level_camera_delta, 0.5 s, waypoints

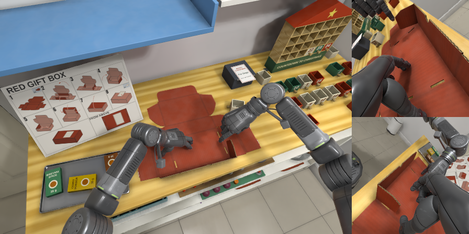R 219 698 389, -10 99 3, -88 -8 -47, 41, tips 16 11 116, 15 89 126, 6 44 75, -10 41 66, -21 39 60. L 16 780 367, 0 100 7, -94 3 -34, 96, tips 15 12 122, 23 -106 124, 6 -106 125, -10 -40 66, -22 -39 60. Base. Camera 795, 1 83 56, 100 -2 0

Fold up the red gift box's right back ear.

R510509561508543508486t500505490i501489482m500499500r500499500l500499500 L496516498497500503493t500496501i500500500m500510502r500500500l501501500
